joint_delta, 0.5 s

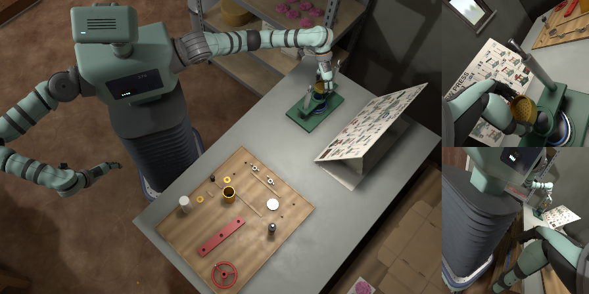R joints 61 80 -65 121 148 -77 -38, 311 -199 177, -27 0 -96, -25 97 7, 81, tips 13 -10 103, 18 89 104, 3 90 105. L joints -21 52 65 83 109 -103 -9, 201 710 175, 0 0 -100, -100 -9 0, 50, tips 13 -6 104, 18 -69 105, 4 -69 105. Torso joints 247. Base. Camera 976 129 1447, -44 8 -89, 28 96 -6

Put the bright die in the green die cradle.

R499499500499500500500500 L528435477508391573493485t501488499i500508499m500505499 B500500500
